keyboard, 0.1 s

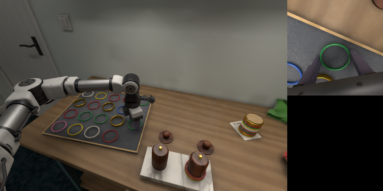R -55 517 466, 0 100 0, 39 0 -92, 68. Base. Camera 538, -1 60 80, 100 2 0

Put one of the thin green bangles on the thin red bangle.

> d7 r15 s8 x8
